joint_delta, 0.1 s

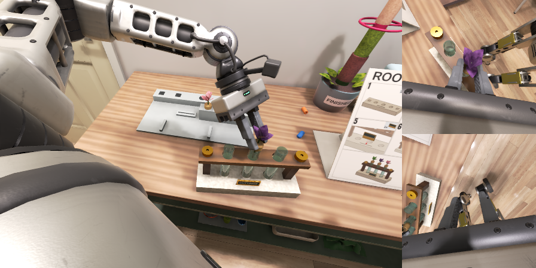R joints 117 42 -106 117 -71 83 91, 370 -140 231, 0 0 -100, -33 -94 0, 36. L joints 101 59 -111 115 -50 53 -65, 367 114 173, -14 -66 -73, -98 21 0, 20. Torso joints 411. Base. Head 40 49. Camera 100 50 480, 50 42 -76, 64 -77 0

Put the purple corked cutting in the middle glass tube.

R500500500499500500499500 L486498497496494490492499
